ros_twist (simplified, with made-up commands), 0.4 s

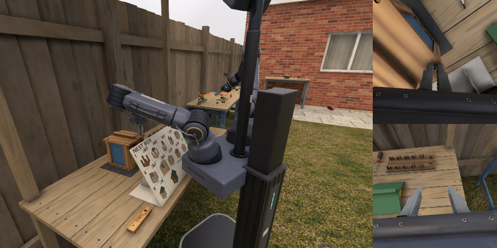R 516 -432 368, 70 33 -64, 43 -90 0, 50. L 529 255 200, 0 0 -100, -25 -97 0, 7. Base. Camera -452 668 641, 73 -59 -35, -62 -78 0

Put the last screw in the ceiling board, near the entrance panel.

right_twist: {linear: {x: 0.000, y: 0.000, z: 0.000}, angular: {x: 0.00, y: 0.00, z: 0.00}}
right_gripper: {position: 0.050}
left_twist: {linear: {x: 0.000, y: 0.001, z: -0.001}, angular: {x: 0.00, y: 0.00, z: -0.10}}
left_gripper: {position: 0.022}
cmd_vel: {linear: {x: 0.000, y: 0.000}, angular: {z: 0.000}}
